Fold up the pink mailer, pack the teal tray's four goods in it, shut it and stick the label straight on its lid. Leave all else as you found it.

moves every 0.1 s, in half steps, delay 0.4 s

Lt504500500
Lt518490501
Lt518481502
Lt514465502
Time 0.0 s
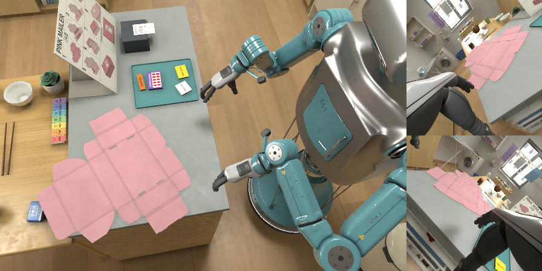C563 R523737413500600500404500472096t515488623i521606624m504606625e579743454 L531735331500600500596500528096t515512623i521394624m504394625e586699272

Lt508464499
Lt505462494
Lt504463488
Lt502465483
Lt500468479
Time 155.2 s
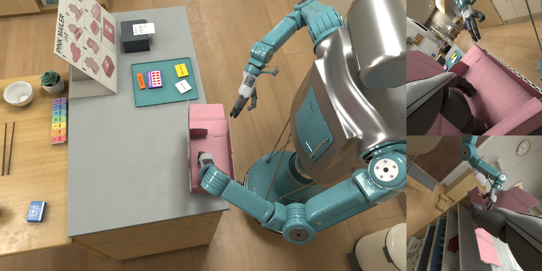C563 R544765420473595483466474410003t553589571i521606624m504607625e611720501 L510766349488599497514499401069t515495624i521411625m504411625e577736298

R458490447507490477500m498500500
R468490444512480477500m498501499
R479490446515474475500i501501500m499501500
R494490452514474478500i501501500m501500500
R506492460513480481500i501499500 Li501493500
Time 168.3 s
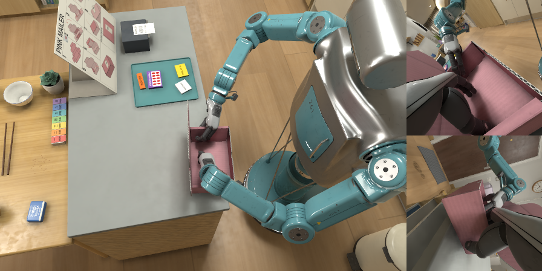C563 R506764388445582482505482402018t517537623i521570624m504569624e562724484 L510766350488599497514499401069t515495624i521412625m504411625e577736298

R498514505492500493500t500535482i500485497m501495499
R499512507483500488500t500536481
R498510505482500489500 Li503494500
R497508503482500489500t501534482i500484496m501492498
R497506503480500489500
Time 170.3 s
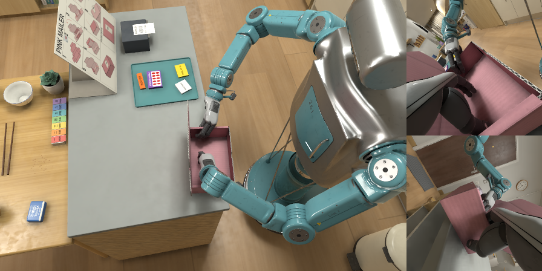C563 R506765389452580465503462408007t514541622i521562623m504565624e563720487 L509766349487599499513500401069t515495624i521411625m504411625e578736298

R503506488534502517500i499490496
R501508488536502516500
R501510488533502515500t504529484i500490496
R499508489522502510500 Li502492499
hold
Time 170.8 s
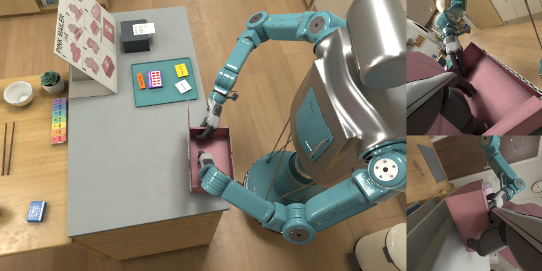C563 R506765389443580482505481402005t515543622i521562623m505564624e564724484 L509766350487599499513500401069t515495624i521412626m504411625e577736298

Rt505529484m499494497
hold
R499510494499498503500t504526487i500492498m500495498 L504536498i503492499
R501516493499498518500t503519491i500497499m500498499
R504522494500500533500t503515494i500499500m500499500
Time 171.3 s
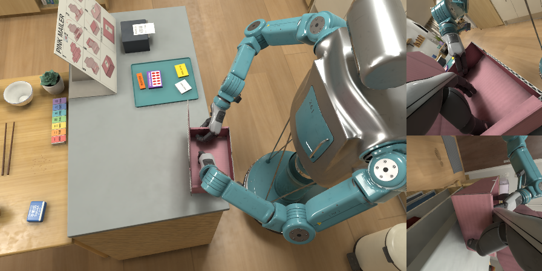C563 R506765389436577499504501400004t514543622i521562623m505562624e562728479 L510766349487599498513500401069t515495624i521411626m504411625e577736298

R504526494501500526500t502513495
R502532495501498513500t501512496i500501501m500500499
R501536497t501512496i500503501m500501500
R502538499t501511496
R500538500t501511496i500503500m500502501
Rt502511496
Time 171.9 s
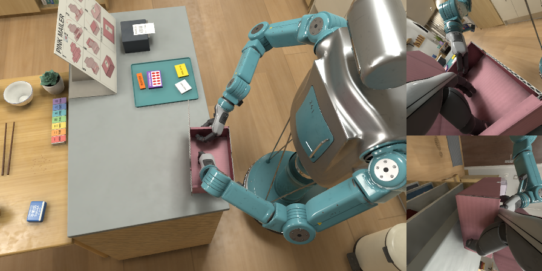C563 R506765388426567498503501400006t516540623i521561623m504562624e567732479 L510766349487599498513500401070t515495624i521410625m504411625e578736298

Ri500502500
Rt503512496 Li503494500
Rt503511496
hold
hold
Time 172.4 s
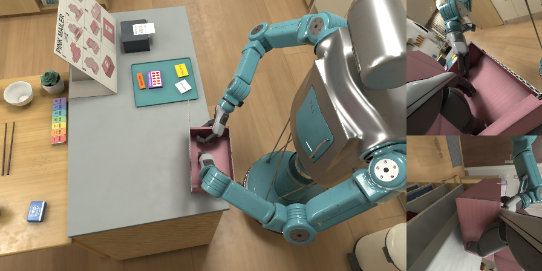C563 R506765387427568498503501400012t513537624i521565624m504563624e566732478 L510766349487599498513500401070t515495624i521410625m504411625e578736298

Li503494501
hold
hold
Rt503511497 Li503494500
hold
hold
hold
Li503494499
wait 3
Li503495500
hold
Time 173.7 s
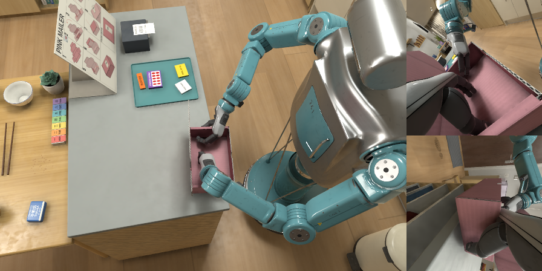C563 R507765387427568498503501400014t513536624i521566624m504564624e566732478 L510766349487599499513500401070t515495624i521410625m504411625e578736298

hold
hold
hold
Li503495501
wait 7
Li504495500
hold
hold
hold
hold
Li503495499
hold
hold
hold
hold
Li503496501
hold
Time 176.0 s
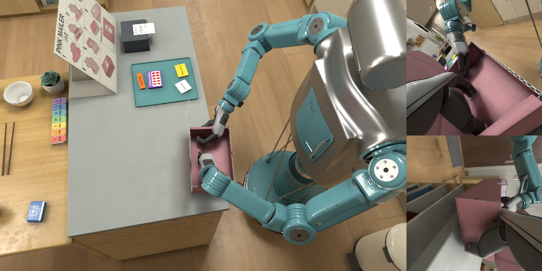C563 R507765387427568498503501400014t513536624i521566624m504564624e566732478 L509766349487599498514500401070t515495624i521410625m504411625e578736298

hold
hold
hold
hold
hold
hold
Li502495501
hold
hold
hold
Li503495500
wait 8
Li503495499
hold
hold
hold
hold
hold
Li503495501
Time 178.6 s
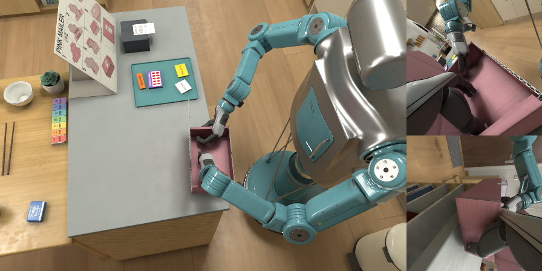C563 R507765387427568498503501400014t513536624i521566624m504564624e566732478 L510766349487599498513500401070t515495624i521410625m504411625e578736298

hold
Li503496501
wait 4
R498518505t503510497i500502500m500501500 L501516502489506509500
R498504505t503509498i500503501 L495500504491512524500
R499502503t503507498i500503501m500502500 L490494507495518542500
Rt502505499i500502501m500502501 L483494506497522552500i501496500
Rm500501501 L476496505498518545500i499501500
R495506504i500501500 L469502503500510529500i498503500
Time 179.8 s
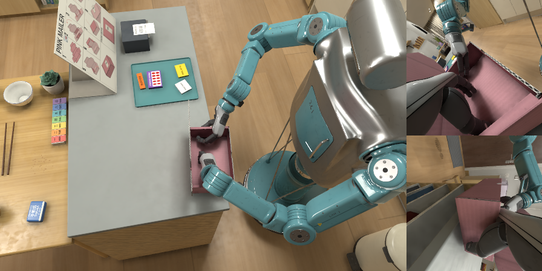C563 R507765387427568499503502400014t513537624i521567624m504564624e566732478 L509766349481598498511500401069t515495624i522411626m504411625e578737298

R476508511500496504500t501501500 L461504511500504513500i498504500
R458508519499494503500 L457502517500498504500t498501500i498503500
R448508526501492502500 L455502521500494500500t499501500
R446510527501492502500t499503499 L455504521500494500500m499501500e467482524
R446510527499492503500 L455502521500494500500e464474517
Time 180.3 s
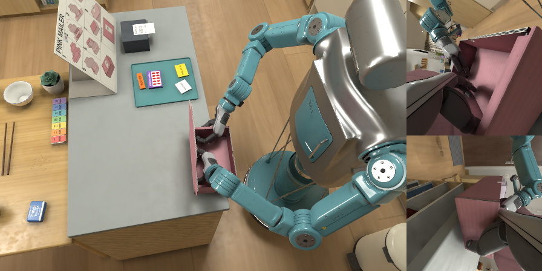C563 R506764388424565498504501400014t515539624i521570625m504566625e567732479 L502764351449586502497500400070t516495624i522409626m505410625e584739295

R446508527499492503500 L455502521500494500500e465476520
R446508527499492503500 L455502521500492500500m498501500e469480528
R446510527499492503500i500501500 L455504523500492500500
R448510526501492502500 L455504523501494502500
R449508528501492502500 L455502523501494502500m499502500
